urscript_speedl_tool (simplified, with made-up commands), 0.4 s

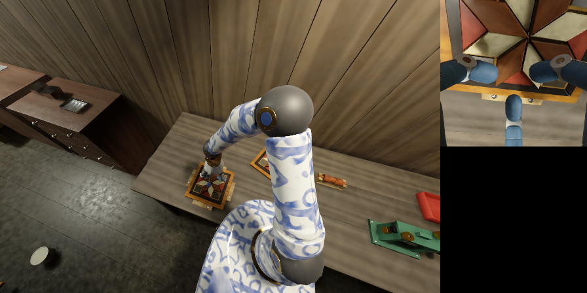R -27 726 312, 0 100 1, -75 -1 66, 34, tips 0 -25 133, 22 12 133, -21 13 133. Base. Camera 1582, 0 83 56, 100 0 0

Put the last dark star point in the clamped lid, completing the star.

speedl(in_tool([0.160, -0.044, -0.148, 0.00, 0.00, 0.23]), a=5)
rq_move(124)
set_thumb([0.000, -0.052, 0.035])
set_index([0.043, 0.027, 0.034])
set_middle([-0.046, 0.026, 0.034])
set_base([0.000, 0.000, 0.000])
